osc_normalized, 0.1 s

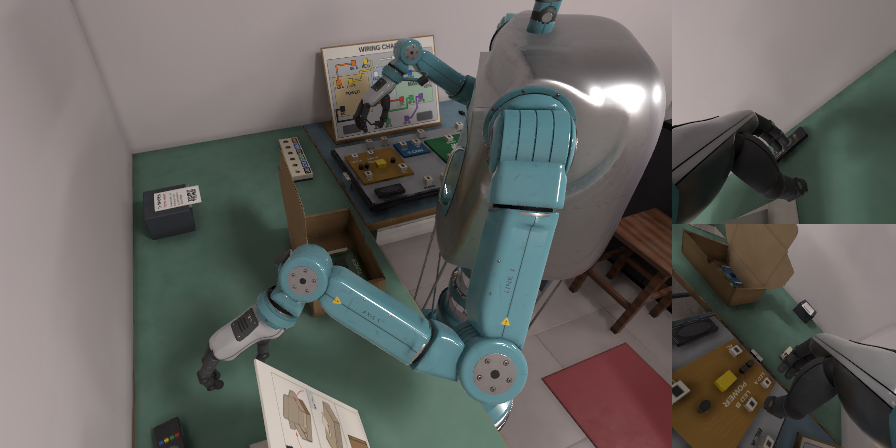R 381 -291 154, 0 0 -100, 71 71 0, 40, tips 15 20 124, 21 74 125, 4 75 125. L 410 506 121, 7 7 -99, -68 -72 -10, 56, tips 15 -11 124, 21 -82 126, 4 -82 125. Base. Camera 172 764 728, 21 -71 -67, -95 -30 1

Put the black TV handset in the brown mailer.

[0.000, 0.000, 0.000, 0.000, 0.000, 0.000, 0.17, 0.000, 0.000, 0.000, 0.000, 0.000, 0.000, 0.000, 0.000, 0.000, 0.037, 0.050, -0.031, 0.032, 0.031, 0.014, -0.17, 0.000, 0.000, 0.000, 0.000, 0.000, 0.000, 0.000, 0.000, 0.000, 0.000, 0.000, 0.000]
